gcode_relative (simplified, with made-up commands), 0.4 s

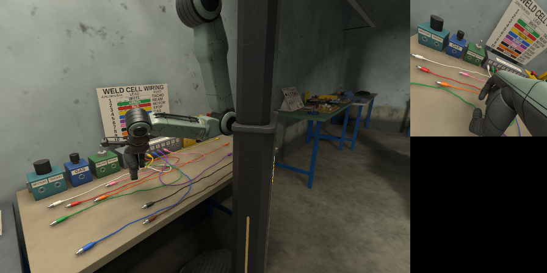R 316 144 92, 2 8 -100, 71 -70 -5, 12, tips 22 34 128, 24 78 130, 8 53 90, -13 48 79. Base. Camera -198 664 458, 36 -88 -30, -93 -37 -3

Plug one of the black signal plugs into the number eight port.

G91 G1 X-49.6 Y20.0 Z-18.9 A0.3 B-3.7 C10.6 S12.5
